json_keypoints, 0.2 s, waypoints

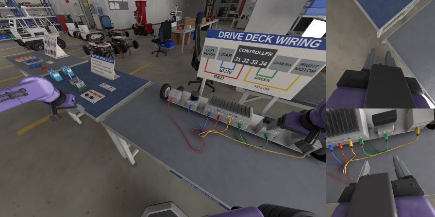R 307 -524 1012, 33 -28 -90, -66 -76 -1, 70. L 604 361 982, 40 -1 -91, -1 -100 1, 30. Base. Camera 132 -13 1377, 72 -12 -68, -16 -99 0
{"right": {"points": [267.6, -489.9, 1119.8, 336.9, -489.9, 1012.1, 278.1, -557.7, 1011.6]}, "left": {"points": [555.1, 362.5, 1091.7, 603.4, 336.1, 982.1, 603.9, 386.6, 981.8]}, "base": [0.0, 0.0, 0.000]}

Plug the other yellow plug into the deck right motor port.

{"done": true}
